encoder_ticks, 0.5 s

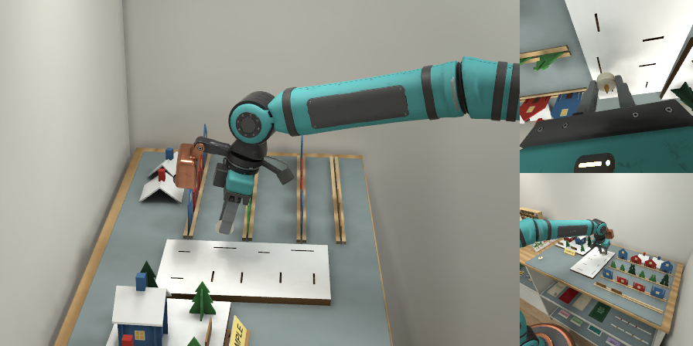R joints 30 2 103 5 60 -21, 648 -314 87, 24 -5 -97, 19 98 -1, 32. Base. Camera 916 1109 893, -21 -88 -44, -98 22 2
2384,2075,3225,2102,2734,1812,32,0,0,2048

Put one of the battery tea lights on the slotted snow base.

2286,2051,3285,2074,2693,1965,28,0,0,2048
